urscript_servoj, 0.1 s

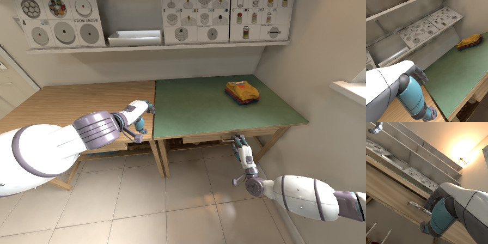R joints 46 67 -71 105 94 75 -38, 621 -388 699, 94 -2 -33, 33 -1 94, 39, tips 21 29 153, 30 87 154, 6 88 154. L joints 86 56 -65 137 21 -65 63, 653 89 924, 38 -14 -91, -86 31 -41, 79, tips 21 -9 153, 30 -107 155, 6 -108 154. Torso joints 373. Base. Head -9 46. Camera 235 -12 1324, 69 -10 -72, -15 -99 0
servoj([0.8026, 1.1671, -1.2391, 1.8282, 1.6335, 1.3079, -0.6705]) # right
rq_move(172) # right
set_thumb([0.021, 0.029, 0.153]) # right
set_index([0.030, 0.087, 0.154]) # right
set_middle([0.006, 0.088, 0.154]) # right
servoj([1.4986, 0.9813, -1.1395, 2.3908, 0.3618, -1.1395, 1.0909]) # left
rq_move(87) # left
set_thumb([0.021, -0.009, 0.153]) # left
set_index([0.030, -0.107, 0.155]) # left
set_middle([0.006, -0.108, 0.154]) # left
set_torso([0.373])
set_base([0.000, 0.000, 0.0000])
set_head([-0.1499, 0.7987])

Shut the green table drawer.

servoj([0.7846, 1.1832, -1.2390, 1.8561, 1.6370, 1.3209, -0.6723]) # right
rq_move(166) # right
set_thumb([0.021, 0.027, 0.153]) # right
set_index([0.029, 0.089, 0.154]) # right
set_middle([0.006, 0.089, 0.154]) # right
rq_move(85) # left
set_index([0.030, -0.108, 0.155]) # left
set_middle([0.006, -0.107, 0.155]) # left
set_base([0.000, 0.000, 0.0001])
set_head([-0.1520, 0.7986])
